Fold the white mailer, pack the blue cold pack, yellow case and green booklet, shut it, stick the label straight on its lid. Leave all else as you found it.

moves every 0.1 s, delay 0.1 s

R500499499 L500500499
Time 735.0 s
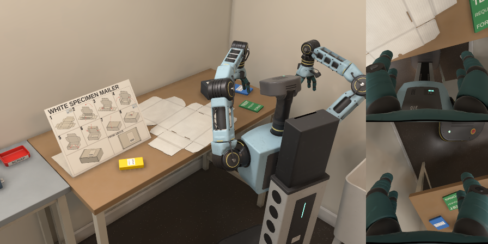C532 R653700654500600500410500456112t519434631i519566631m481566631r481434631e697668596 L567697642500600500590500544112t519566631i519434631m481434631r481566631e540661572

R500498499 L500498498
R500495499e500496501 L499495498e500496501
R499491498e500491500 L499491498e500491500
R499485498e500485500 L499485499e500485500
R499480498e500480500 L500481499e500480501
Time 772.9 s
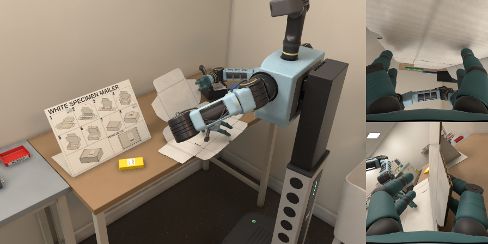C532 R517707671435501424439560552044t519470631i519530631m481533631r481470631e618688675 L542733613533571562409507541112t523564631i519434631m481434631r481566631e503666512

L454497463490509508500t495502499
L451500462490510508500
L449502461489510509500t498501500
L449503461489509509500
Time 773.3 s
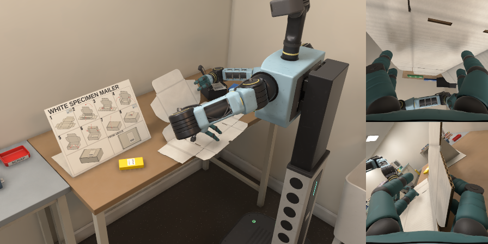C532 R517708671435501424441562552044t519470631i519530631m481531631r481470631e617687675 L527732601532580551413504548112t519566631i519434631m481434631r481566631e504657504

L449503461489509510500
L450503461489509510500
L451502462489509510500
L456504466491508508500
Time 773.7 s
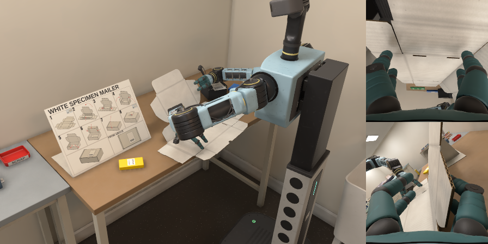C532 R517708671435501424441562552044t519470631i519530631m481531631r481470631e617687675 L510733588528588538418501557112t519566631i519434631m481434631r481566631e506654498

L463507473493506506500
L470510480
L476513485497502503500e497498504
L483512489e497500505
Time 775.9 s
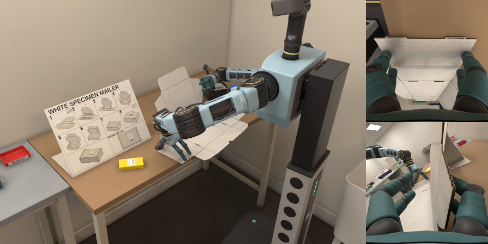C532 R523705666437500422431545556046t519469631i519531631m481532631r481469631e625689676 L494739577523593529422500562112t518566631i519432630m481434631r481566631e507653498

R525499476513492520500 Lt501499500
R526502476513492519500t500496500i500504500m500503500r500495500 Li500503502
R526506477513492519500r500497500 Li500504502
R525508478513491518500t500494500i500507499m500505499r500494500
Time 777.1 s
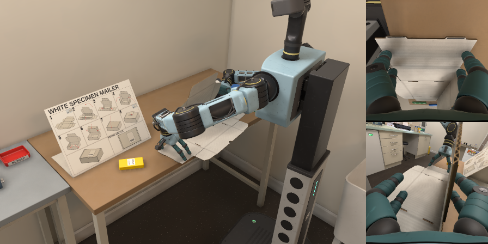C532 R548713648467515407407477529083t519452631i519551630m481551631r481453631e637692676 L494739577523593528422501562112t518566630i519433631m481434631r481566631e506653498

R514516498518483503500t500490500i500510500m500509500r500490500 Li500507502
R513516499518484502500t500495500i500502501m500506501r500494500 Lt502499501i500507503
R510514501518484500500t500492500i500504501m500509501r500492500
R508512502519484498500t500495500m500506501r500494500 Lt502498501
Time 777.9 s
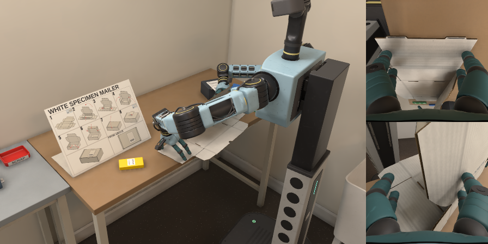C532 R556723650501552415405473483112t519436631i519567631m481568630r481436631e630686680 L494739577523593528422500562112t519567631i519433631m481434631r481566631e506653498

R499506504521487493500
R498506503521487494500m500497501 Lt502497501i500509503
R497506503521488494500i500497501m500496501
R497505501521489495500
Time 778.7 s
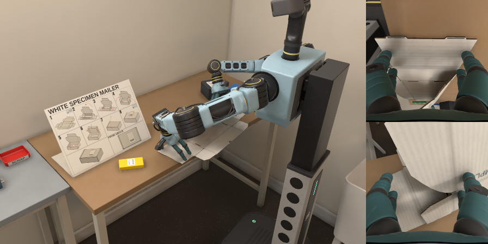C532 R556728653524583450412497453112t519434631i519569630m481568630r481434631e619680681 L494739577523593529422500562112t519566631i519433631m481434631r481566631e506653498

Ri500494502
Ri500493503m500494502 Lt501497502i500510504
Ri500493503
Ri500492503m500494503 Li500511504
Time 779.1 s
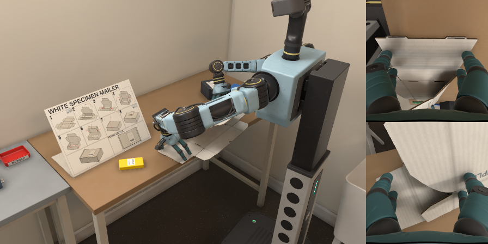C532 R557728653521587456413497451112t519434631i519569629m481568630r481434631e621680682 L494739577523593528422501563112t519567631i519433631m481434631r481566631e506653498

Ri500492503m500493503
Ri500492504 L500510497t502496501
Ri500492504
Ri500491504m500493503
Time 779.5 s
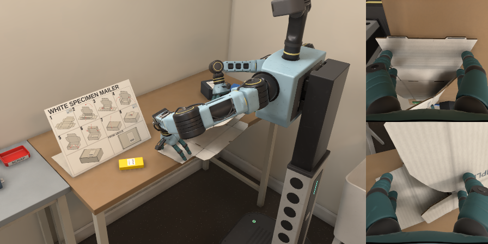C532 R557729653521587456413497451112t519434631i519568630m481567630r481434631e621680682 L494739577523593529422500562112t518567631i519433631m481434631r481566631e506653498

Rm500493503
hold
Ri500491503m500493503 Li500512504
hold
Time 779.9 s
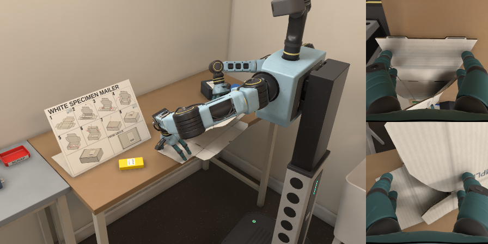C532 R557729653521587456413497451112t519434631i519567631m481567631r481434631e621680682 L494739577523593529422501562112t518566631i519433631m481434631r481566631e506653498

Lt502496501
hold
hold
Rm500493502
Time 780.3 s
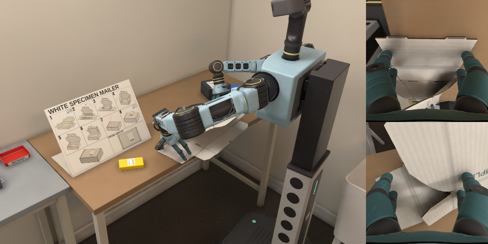C532 R557729653522587456413497451112t519434631i519566631m481566631r481434631e621680682 L494739577523593529422501562112t519566631i519433631m481434631r481566631e506653498

Li500513504
hold
hold
hold
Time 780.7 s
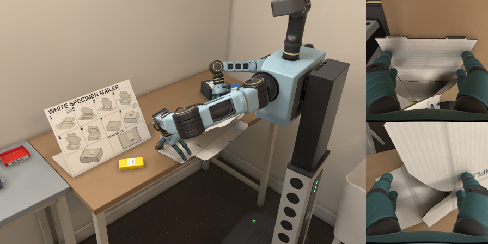C532 R557729653522587456413497451112t519434631i519566631m481566631r481434631e621680682 L494739577524593528422501562112t519566631i519433631m481434631r481566631e506653498

Rm500494502 Li500514504
Lt502495502
hold
hold
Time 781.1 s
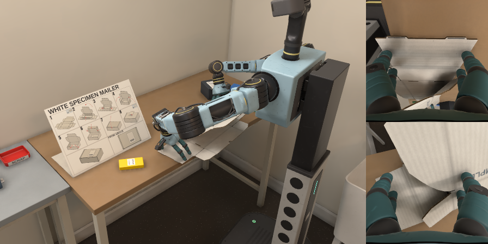C532 R557729653522587457413498451112t519434631i519566631m481566631r481434631e621680682 L494739577524593529422501562112t519566631i519433631m481434631r481566631e506653498

R498499503503494503500i500493502
R494496507505489509500
R492494510507485514500m500495502 Li500515504
R490492511508483516500m500499500e504489507 Li500515505
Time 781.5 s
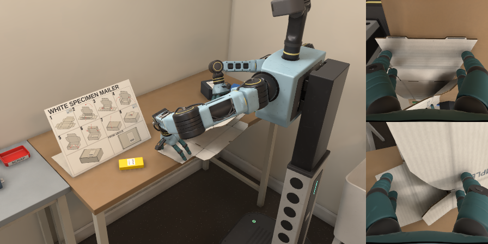C532 R556728654521589459415496447112t519434631i519565631m481563632r481434631e621679682 L494739577523593529422500562112t519566631i519433630m481434631r481566631e506653498

R490491512508483516500m500504499 Lt502495502
R489489514507483515500i500496501m500505498
R485481519504484512500i500498501 Li500516505
R481472526502486508500i500499500
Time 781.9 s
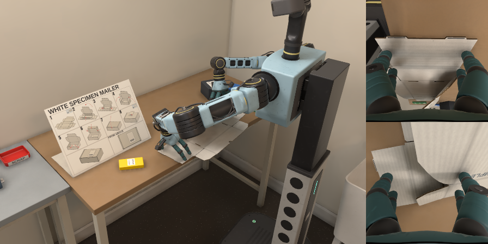C532 R553726659510595470428486431112t519434631i519562632m481563632r481434631e622676684 L494739577523593529422500562112t519566631i519433630m481434631r481566631e506653498

R473466536499490502500i500501500
R469467545497495497500i500502500 Li500516505
R468476554495497494500i500503499
R473487559496499495500t500506500i500496499m500494500r500506500
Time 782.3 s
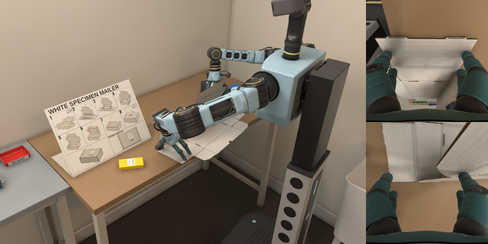C532 R546716670509595471439483423112t519434631i519562632m481566631r481434631e616671685 L494739577523593529422500562112t519566631i519433630m481434631r481566631e506653498

R490497562500500500500t500512500i500491499m500488500r500512500 Li500517506
R510503557505501505500t500512500i500490499m500488500r500512500
R533506531506502506500t500511500i500490500m500489500r500511500 Lt501495503
R547507499505501505500t500511500i500490500m500489500r500511500e562511521
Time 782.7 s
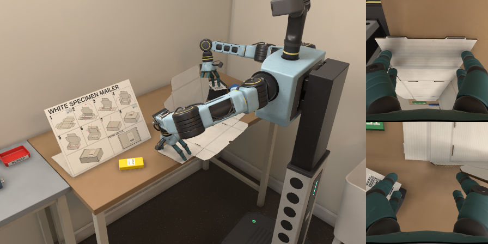C532 R541713690511594469439482423095t519444631i519556632m481556631r481443631e607664683 L494739577523593529422500562112t519566631i519433631m481434631r481566631e506653498

R552507471503498503500t500511500i500489500m500489500r500511500e566510518 Li500518505
R547507458503493502500t500511500i500490500m500489500r500511500e557508511 Li500518505
R534507454504487502500t500504500i500490500m500491500r500510500 Lt502494501
R520507456505482502500t500504500i500496500m500496500r500504500
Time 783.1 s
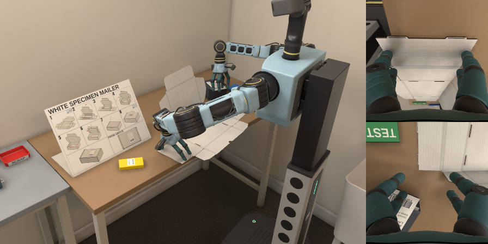C532 R556716687506596474442483421071t519457631i519545632m481544631r481455631e628667689 L494739577523593528422500562112t518567632i519434631m481434631r481566631e506653498

R510506458506478503500t500503500i500496500m500496500r500504500
R505506459506477503500i500497500m500495500r500504500
R504505459506476504500t500510498i500486498m500485498r500514498
R504505459506476504500t500503499i500496499m500496499r500504499 L500508497
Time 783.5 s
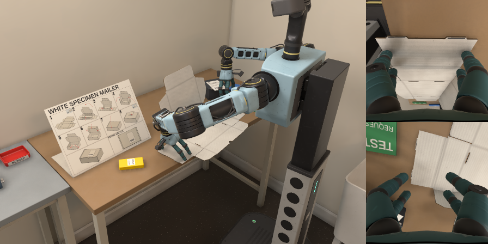C532 R562718673508598483461487409062t519461631i519539632m481539631r481461631e633669689 L494739577523593528422501562112t519566631i519433631m481434631r481566631e506653498

R505505459506476504500t500499500i500501500m500503500r500498500 L501497497502497501500i500518505
R505505460507477504500 L502485498500492501500
R505505460507477505500 L503477499499486501500
R507505460507477505500m500502500r500498500 L506474501497481501500t500499500i500505501
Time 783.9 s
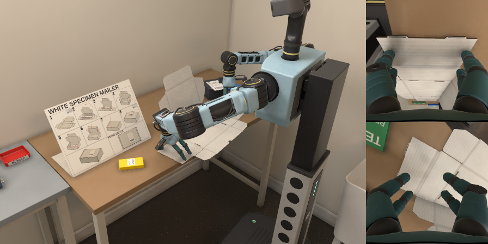C532 R563720661506600493488493401056t519463631i519536631m481536631r481464631e632671689 L494738577523593529420501560105t520563632i519442634m481434631r481566631e507652497

R508505461506476505500 L508477502495478500500t499504499i500490497
R508506462506477505500 L509482503494477499500i500486496
R507506462506476505500 L507485503493477499500t499504499i500487496
R506506462507477505500 L507487503493477499500
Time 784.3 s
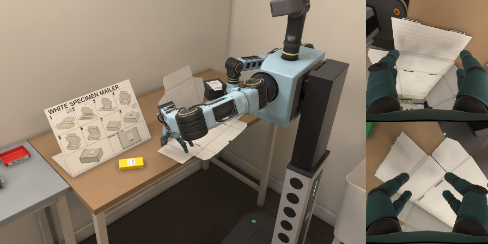C532 R565722648501600502515502401059t519462631i519537631m481538631r481462631e629673687 L496730577515595528408503540106t520564632i519442634m481434631r481566631e509650493

R507506462507477505500 L507487503493477499500
R507506462507477504500 L508487502494476498500
R508506462506476504500 L508488503494476498500
R507506462506476504500 L508488504494476499500
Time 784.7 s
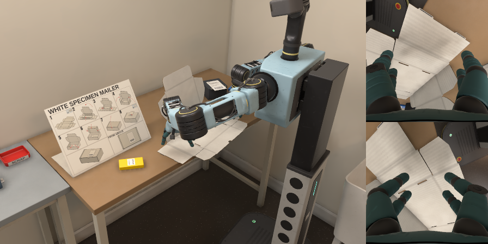C532 R566724635494599510540511409059t519462631i519537631m481538631r481462631e623676684 L497726578509597524401506514112t519566631i519435631m481434631r481566631e509649493

R507506462506476505500 L507489506494477499500
R507505462507477505500 L507490508494477499500
R507505463507477505500 L508492510494476499500e490497514
R507505464506478505500 L509493514495476500500
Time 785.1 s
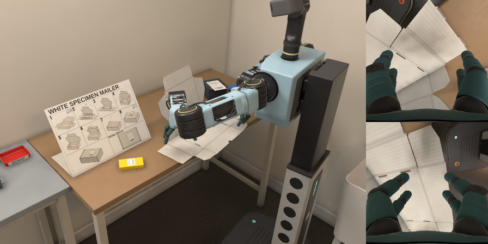C532 R568726623486598515562520425059t519462631i519537631m481538631r481462631e615679680 L499722579505598520401508486112t519566631i519434631m481434631r481566631e508649495

R506504475504484504500 L510497520496476501500
R504502487 L510500527497476501500
L511504533498476502500
L510505536498476502500
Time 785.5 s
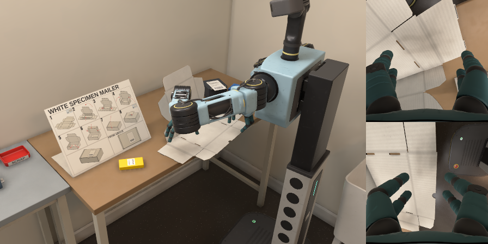C532 R569727614478596517575528440059t519462631i519537631m481538631r481462631e608681675 L502721585500599515409506460112t519566631i519434631m481434631r481566631e504649502

R501500500 L511506537499476503500
L511506536499476503500
L511505535499476502500
L510505532499478502500e493505543
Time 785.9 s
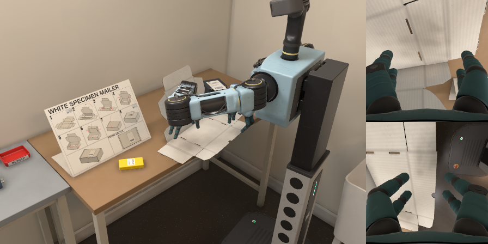C532 R569727614478596517575528440059t519462631i519537631m481538631r481462631e608681675 L505723597493599512423502436112t519566631i519434631m481434631r481566631e499651516

L507503523500485502500e496502531
hold
L502500504
hold
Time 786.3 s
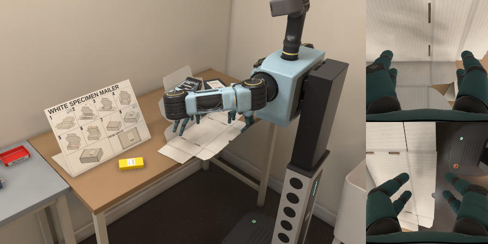C532 R569727614478596517575528440059t519462631i519537631m481538631r481462631e608681675 L507724605489599509437500422112t519566631i519434631m481434631r481566631e497652528

hold
hold
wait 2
R501500500
hold
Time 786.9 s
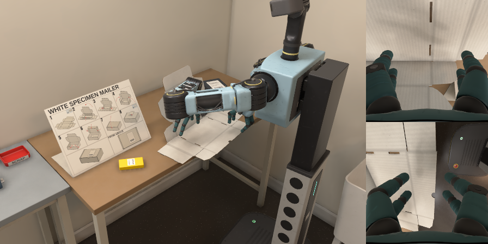C532 R569727613478596517575528440059t519462631i519537631m481538631r481462631e608681675 L507724605489599509437500422112t519566631i519434631m481434631r481566631e497652528

hold
R501498500e499495501 L502497500
R501491500e499488501 L502490500e500491501
R501482500e499480501 L501481500e500482501
R501475500e499475501 L501474500e500475501
R501473500e500474500 L501473499e500474501
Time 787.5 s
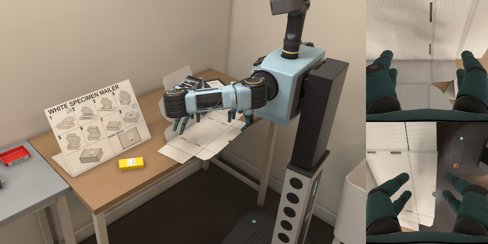C532 R569725614478596517575528440059t519462631i519537631m481538631r481462631e608678675 L507722606489599509437500422112t519566631i519434631m481434631r481566631e497650528

R501478500e501476500 L502477499e500477501
R501486500
L501494500
hold
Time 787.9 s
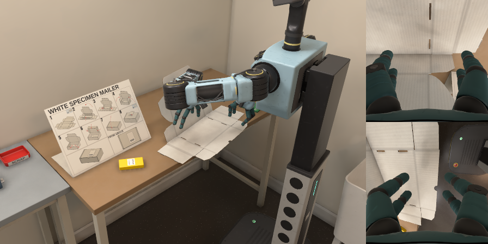C532 R569717614478596517575528440059t519462631i519537631m481538631r481462631e608670675 L507714605489599509437500422112t519566631i519434631m481434631r481566631e497642528

hold
hold
hold
R500510498503499503500 L504512503500499500500
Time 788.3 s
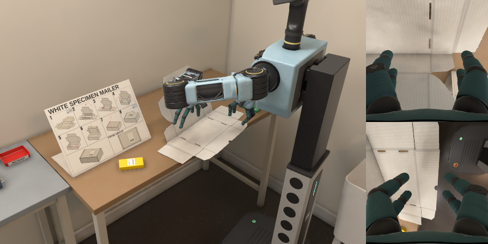C532 R569717614478596517575528440059t519462631i519537631m481538631r481462631e608670676 L507714605489599509437500422112t519566631i519434631m481434631r481566631e497642528

R498521497505499506500 L506527506
R496534495508499509500 L509543509
R494541495509500512500 L510550511499499500500
R494546495509500512500 L509546509
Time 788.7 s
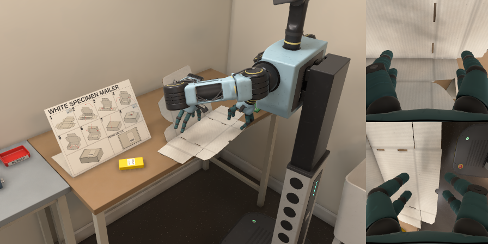C532 R568724613472593522574536443059t519462631i519537631m481538631r481462631e607672674 L509723608489599509438500421112t519566631i519434631m481434631r481566631e497645531

R494546496508500511500 L507538507
R495541499506499508500 L505530504
R494532502 L503524502501500500500
R492521506 L502521500
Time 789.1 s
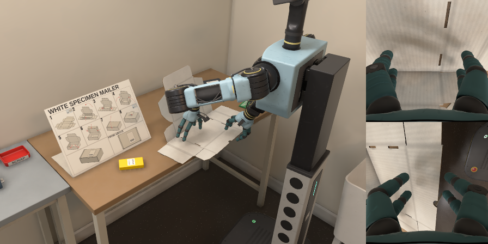C532 R565739612462587531569549447059t519462631i519537631m481538631r481462631e605677668 L511736610489599508439499421112t519566631i519434631m481434631r481566631e499652537

R490511509 L501518500e502506505
R490500509 L501512500
R492491507
R493485505
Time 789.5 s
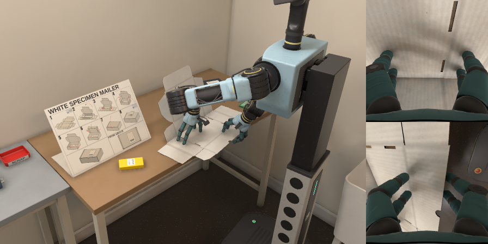C532 R562742615461586531569550447059t519462631i519537631m481538631r481462631e606677668 L511740610490599509439500421112t519568631i519434631m481434631r481566631e499654538

R493481505499500499500 Lt500498501
R493480506
R492479507498500498500t500501500i500499500r500501500 Lt500497501i500499500
R490480508498500497500t500505499i500491499m500491499r500508499
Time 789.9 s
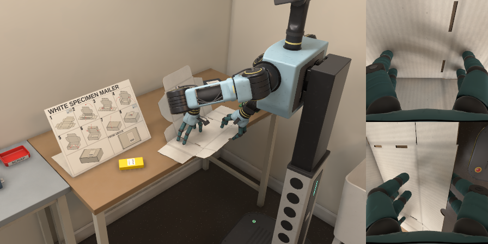C532 R560736616461587530569549447063t519462631i519541631m481541631r481462631e605675670 L511740610490599508439500421112t519568631i519434631m481434631r481566631e499654538

R488480508497500496500t500511499i500481498m500480498r500517498
R485482510495501493500t500519496i500467493m500467493r500529493 Lt500496501
R482484513492501489500t500518496i500467492m500466492r500528492
R480487515490501486500t500496501i500502501m500502501r500492502
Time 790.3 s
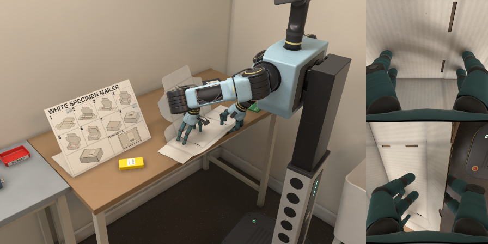C532 R557731619467590526572543445033t519476629i519525630m481525629r481481628e605671673 L511740610490599508439500421112t519567630i519433631m481434631r481566631e499654538

R479489516488500485500t500491503i500510503m500510503r500485505 Lt500496502i500501501
R478493516488500485500i500515504m500515504r500482505
R477497517488500486500t500499501m500506502r500494502 Li500502501
R476503518489501487500t500501500m500499501r500499500
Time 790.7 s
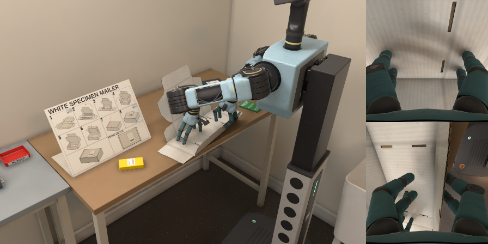C532 R551728623483597514577522441047t519471631i519534632m481535632r481473631e605667676 L511740610490599508439500421112t519567631i519433631m481434631r481566631e499654538

R476507519490501488500t500501500i500500499m500500499r500501500 Lt500495502
R476513518491501489500t500506498i500487497m500487497r500511497
R478516517493500491500t500516495i500471492m500471492r500525491 Li500503501
R485514512t500524491i500457485m500457485r500536483
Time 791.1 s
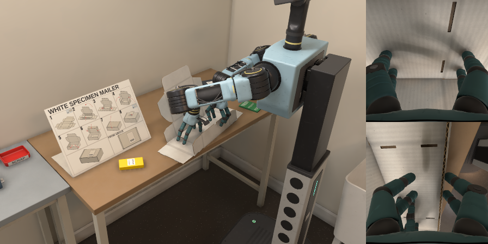C532 R544730629497600503579504439043t519475630i519534631m481535631r481477630e604665676 L511740610489599508439500420112t519567631i519433631m481434631r481566631e499654539

Rt500518493i500465487m500465487r500527487
Rt500487504i500508503m500507503r500481506
R499501501t500480506i500516505m500514505r500475507 L502507498t500494503i500504502
R507494497503500504500t500478506i500520506m500516505r500471507 Li500505502
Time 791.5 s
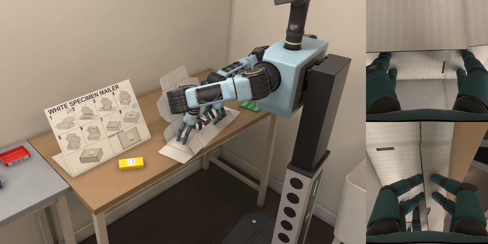C532 R542732631501600500579499439016t519484628i519516628m481518628r481488627e602666675 L511740610489599508439500420112t518567630i519432630m481434631r481566631e499654539

R518486492505500507500t500491502i500517504m500514504r500486503 Lt500493503
R530482489507500510500t500499501i500511502m500509502r500498501 Li500506503
R539484491508500510500t500502500i500500499m500504501r500503500
R544492495503500503500i500495499m500499500 Lt500492503
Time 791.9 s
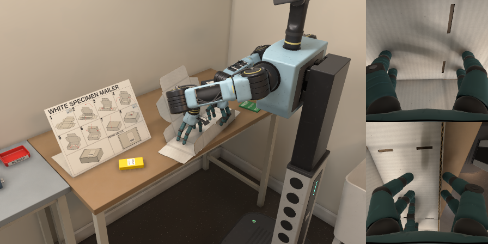C532 R547728629493600505579509439049t519470632i519535633m481536633r481469632e605665677 L511740610489599508439500420112t518567631i519432630m481434631r481566631e499654539

R547499499497500495500i500493498m500496499r500502499 Li500507503
R542503501494500491500i500495499m500494498
R534504501493501490500m500494498 Li500508503
R522503500t500501500m500495499
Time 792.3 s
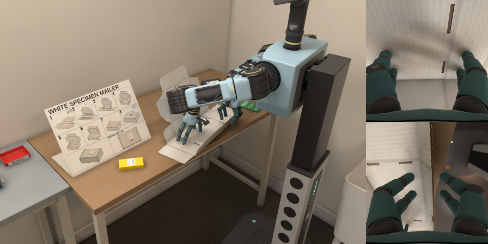C532 R561728628495600503579506439042t519471631i519529631m481532632r481472631e614665682 L511740610489599508439500420112t518567631i519432631m481434631r481566631e499654538

R511501500 Lt501491502
R504500500499500498500 Li500509502
Li500509503
R500500500 Lt501491503
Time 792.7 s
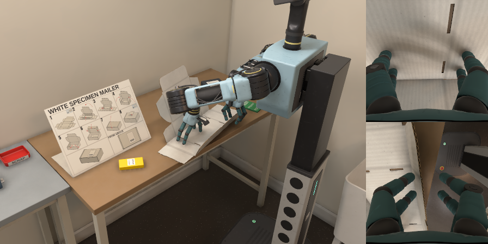C532 R565728628500600500579500438040t519472631i519528631m481528631r481472631e617665683 L511740610490599508439500421112t518567630i519432630m481434631r481566631e499654538

Li500510503
R504501508500499500500t500506500i500495500m500495500r500505500
R510502524500498500500 Lt501490504i500511504
R517505541500496500500t500506500i500495500m500495500
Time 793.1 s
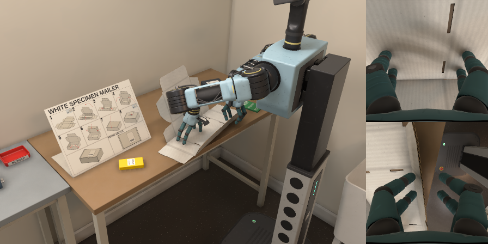C532 R566728629501600500579500439036t519475631i519526631m481526631r481474631e617665683 L511740610489599508439500421112t519567630i519432630m481434631r481566631e499654538

R522508553500495500500t500502500i500499500m500499500r500501500 Li500511504
R519514554t500506498i500493498m500493498r500507498 Li500512504
R510519548t500501500i500498500m500498500r500503500
R495519538t500504499i500495499m500495499r500505499 Lt500489504
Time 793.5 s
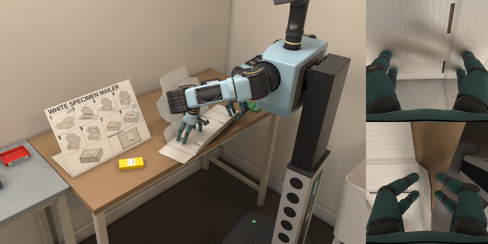C532 R572731645500600499582500443025t519481631i519522630m481521630r481479630e631660689 L511740610489599508439500421112t519567631i519433630m481434631r481566631e499654538

R481513529500499499500t500498501i500500501m500501501r500499501 Li500512504
R469506518498499496500r500499501
R460502507495500492500 Li500513505
R457501492493500488500 Lt501488504
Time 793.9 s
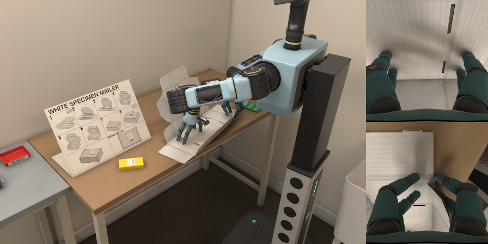C532 R566736655503600498582496443024t519480631i519520631m481522631r481479631e632660689 L511740610489599508439500421112t518567631i519433630m481434631r481566631e499654538

R460501476490500485500
R467501464490500486500m500498500e445509475
R476502458491501487500
R485502457494501490500m500498500 Lt500487504i500514504
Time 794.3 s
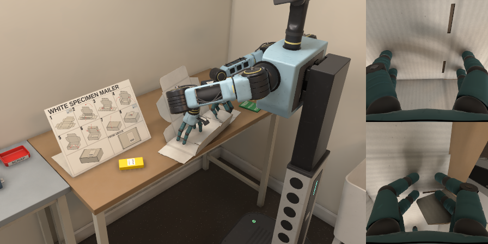C532 R554736648519597487580477445025t519479631i519521631m481522631r481478632e614663683 L511740610490599508439500421112t519567631i519433631m481434631r481566631e499654538

R493503461496501493500
R500501479498500498500
R505497506502500503500
R510494531505500510500m500501500 Li500515505
